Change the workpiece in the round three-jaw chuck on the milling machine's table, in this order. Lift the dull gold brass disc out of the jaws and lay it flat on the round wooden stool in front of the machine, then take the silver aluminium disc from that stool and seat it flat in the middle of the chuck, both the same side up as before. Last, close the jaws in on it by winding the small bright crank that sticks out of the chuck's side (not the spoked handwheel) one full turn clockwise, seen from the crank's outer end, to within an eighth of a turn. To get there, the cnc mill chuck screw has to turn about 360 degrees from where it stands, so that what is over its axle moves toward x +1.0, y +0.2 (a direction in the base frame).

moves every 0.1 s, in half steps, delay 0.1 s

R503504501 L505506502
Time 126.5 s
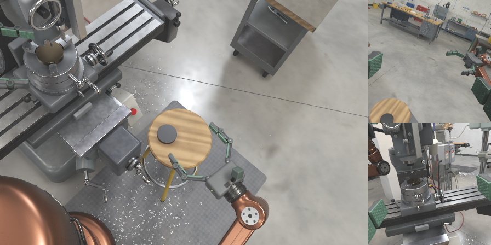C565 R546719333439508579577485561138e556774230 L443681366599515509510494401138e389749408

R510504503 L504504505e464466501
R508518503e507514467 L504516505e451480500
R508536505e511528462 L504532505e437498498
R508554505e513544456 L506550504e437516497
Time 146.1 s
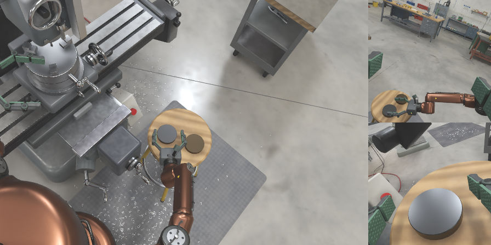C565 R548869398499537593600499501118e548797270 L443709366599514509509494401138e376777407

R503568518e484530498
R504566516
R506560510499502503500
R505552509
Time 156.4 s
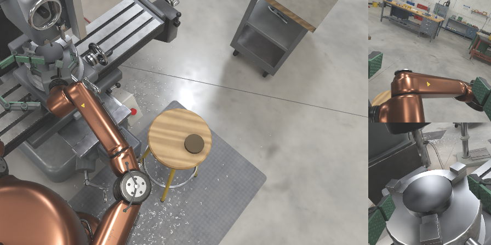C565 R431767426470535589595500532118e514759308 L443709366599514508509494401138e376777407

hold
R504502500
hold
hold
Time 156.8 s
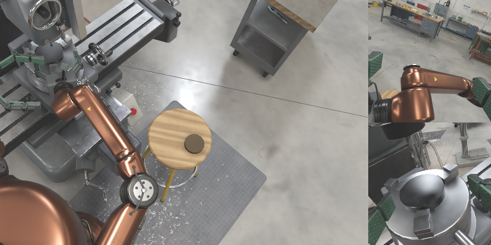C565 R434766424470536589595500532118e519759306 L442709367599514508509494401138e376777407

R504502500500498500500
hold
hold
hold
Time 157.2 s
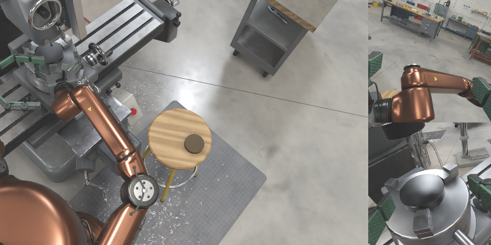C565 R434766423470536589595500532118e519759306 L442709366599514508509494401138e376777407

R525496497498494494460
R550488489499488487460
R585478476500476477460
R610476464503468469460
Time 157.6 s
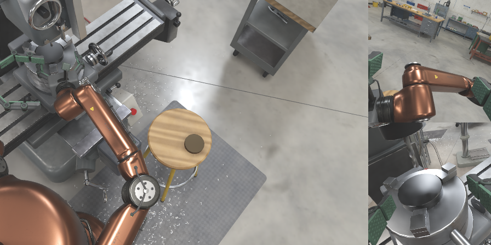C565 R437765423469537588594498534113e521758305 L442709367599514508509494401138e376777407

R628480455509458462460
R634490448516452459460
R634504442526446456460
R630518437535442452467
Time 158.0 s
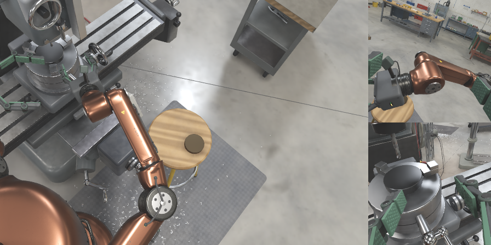C565 R454762416460540583584479550079e535759296 L442709366599514508509494401138e376777407

R624534433547440450500
R617548431555442449500
R604562432564444450500e528642416
R591572435572448449500e505652419
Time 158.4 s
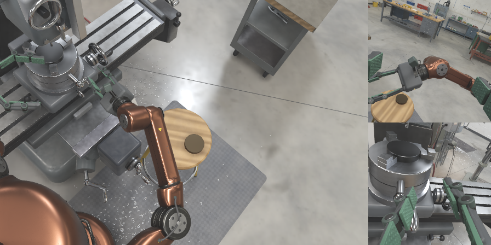C565 R473766406446536576556448564046e546776284 L442709367599514508509494401138e376777407

R572582442581452449500e480660426
R552588452588458451500e444668438
R527590470593464453500e409666458
R496582495594472460500e384646483
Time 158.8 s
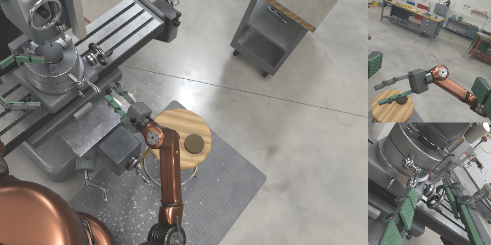C565 R485777395433522571521414546046e543802273 L443709366599514508509494401138e376777407

R466566522582480468500
R443544548559488480500
R435526559532494488500
R436514563
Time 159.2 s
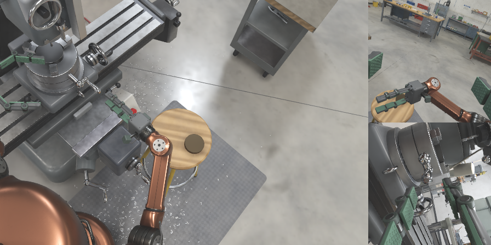C565 R482788396426503567500400504046e525820274 L443709366599514509509494401138e376777407

R445508558
R453506550
R466504539
R480504527
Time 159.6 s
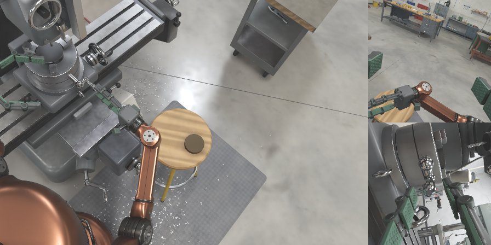C565 R472789404425500567498400498046e517818281 L442709367599514509509494401138e376777407

hold
R503504507500500500500
hold
hold
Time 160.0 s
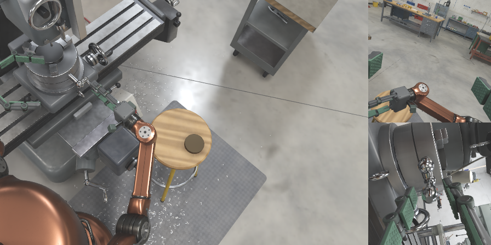C565 R469789407426501567498400498046e515817283 L442709367599514509509494401138e376777407

hold
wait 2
R507506506
R507506506
hold
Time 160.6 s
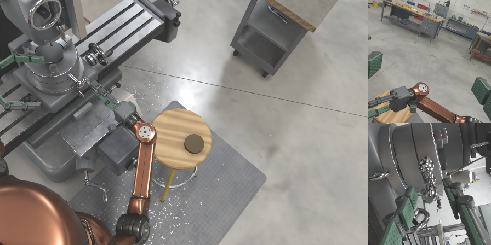C565 R469789407426500567498400498046e515817283 L442709367599514508509494401138e376777407

hold
hold
R505504507500500500471
hold
hold
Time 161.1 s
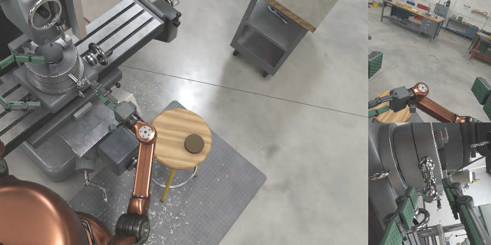C565 R469789407426500567498400498042e515817283 L442709367599514508509494401138e376777407

R506504504
hold
hold
hold
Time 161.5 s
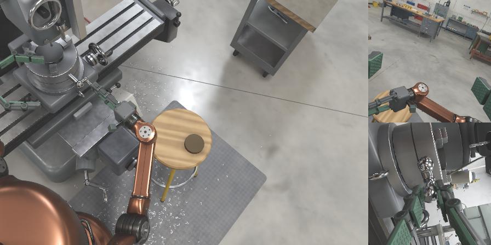C565 R469789407426500567498400498022e515817284 L442709367599514508509494401138e376777407

R506506504500500500493
R506508504495500504500
R505512502485500512500
R505518502470498527500
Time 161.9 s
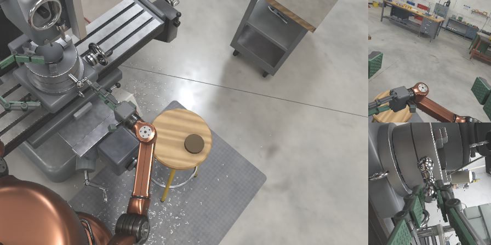C565 R469789407426500567499400499022e515817284 L442709367599514508509494401138e376777407

R504524500454498541500
R501528497439498553504
R500530494426500565500
R496530491419500572500
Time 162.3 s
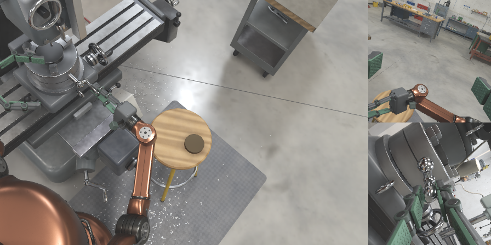C565 R469792407425500567521405523022e515818283 L442709367599514508509494401138e376777407

R493530488414498576500
R490526485412498577500
R489522483412498579500
R486516480412498579500
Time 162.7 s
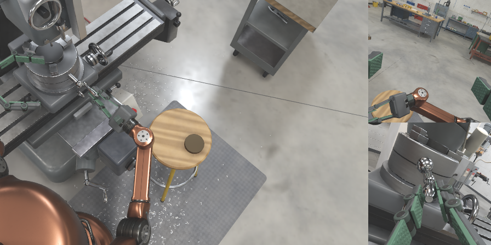C565 R467796405426500567554440559022e516820280 L442709367599514508509494401138e376777407

R485510478412498579500e524516467
R485506478412498579500
R485500478412498579500
R485494478412498579500
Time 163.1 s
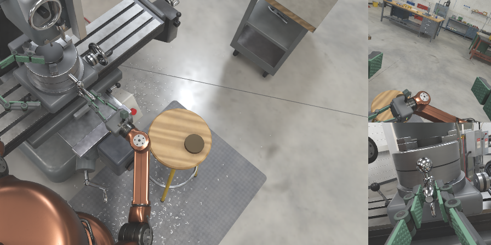C565 R464797401426500567567499574022e518822276 L442709367599514508509494401138e376777407

R488488479412498579500
R488482481413498581500
R492476484413498581500
R493472488413498581500
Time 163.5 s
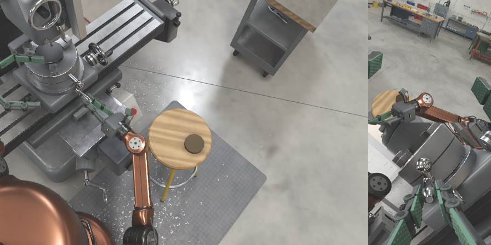C565 R460796398426501567555558560022e523822274 L442709367599514508509494401138e376777407

R497468493413500581500
R500466496413500581500
R506464500413500581500
R511464506413502581500
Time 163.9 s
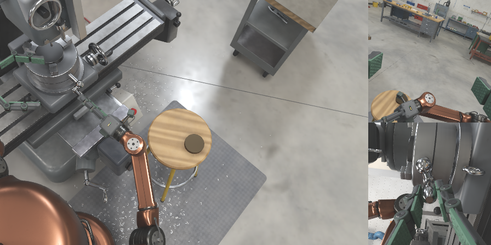C565 R458792396425501566521595522022e528818273 L442709366599514508509494401138e376777407

R515464511415502580500
R519466516415502580500
R523470521415502580500
R526474524413502581500
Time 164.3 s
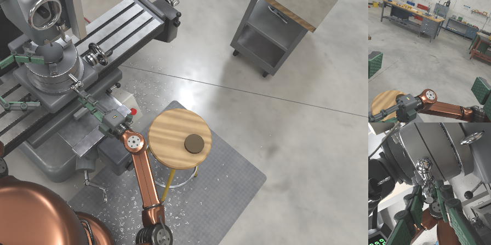C565 R458787396424501566480595476022e534811274 L442709366599514509509494401138e376777407

R530478527412504579500
R533484530412504579500
R534490534412504577500
R537496535412504577500
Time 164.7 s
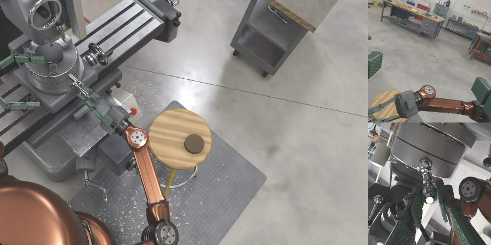C565 R460783398424500565446557438022e539804276 L442709366599514509509494401138e376777407

R537502535412504577500
R538508537412504577500
R537516535412504577500e523454504
R534522534411504575500e522458502
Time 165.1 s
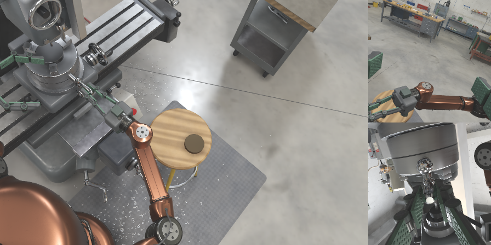C565 R464781402424499565435497424022e541797278 L442709366599514509509494401138e376777407

R534528532411504575500
R530534529411504575500
R527538526409502576500
R524542523412502572500
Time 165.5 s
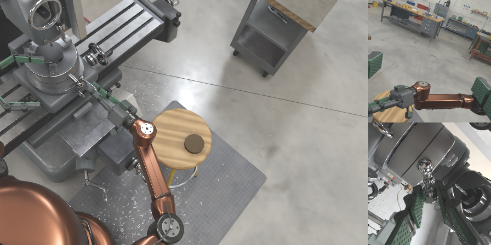C565 R467783405424498566449439440022e542793280 L442709366599514509509494401138e376778407

R520544518417502568500
R516542513426502559500
R513538510439502547500
R509534507455500532500
